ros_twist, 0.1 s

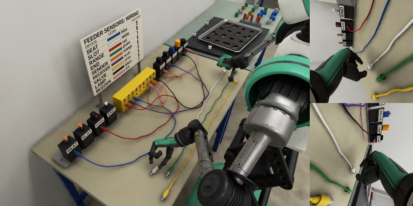R 333 -452 40, 1 -71 -71, 100 1 1, 14, tips 15 26 124, 15 67 125, 7 43 74, -10 40 66, -21 39 60. L 323 354 43, -1 70 -71, -100 -1 0, 13, tips 15 -27 125, 15 -67 125, 6 -43 74, -10 -40 66, -21 -39 60. Base. Camera 55 764 840, 40 -61 -69, -84 -55 -1

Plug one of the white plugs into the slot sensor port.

right_twist: {linear: {x: 0.003, y: -0.004, z: -0.006}, angular: {x: 0.00, y: 0.00, z: 0.00}}
right_gripper: {position: 0.014}
right_thumb: {thumb_x: 0.000, thumb_y: 0.000, thumb_z: 0.000}
right_index: {index_x: 0.000, index_y: 0.000, index_z: 0.000}
right_middle: {middle_x: 0.000, middle_y: 0.000, middle_z: 0.000}
right_ring: {ring_x: 0.000, ring_y: 0.000, ring_z: 0.000}
right_little: {little_x: 0.000, little_y: 0.000, little_z: 0.000}
left_twist: {linear: {x: 0.000, y: 0.000, z: 0.000}, angular: {x: 0.00, y: 0.00, z: 0.00}}
left_gripper: {position: 0.013}
left_thumb: {thumb_x: 0.000, thumb_y: 0.000, thumb_z: 0.000}
left_index: {index_x: 0.000, index_y: 0.000, index_z: 0.000}
left_middle: {middle_x: 0.000, middle_y: 0.000, middle_z: 0.000}
left_ring: {ring_x: 0.000, ring_y: 0.000, ring_z: 0.000}
left_little: {little_x: 0.000, little_y: 0.000, little_z: 0.000}
cmd_vel: {linear: {x: 0.000, y: 0.000}, angular: {z: 0.00}}
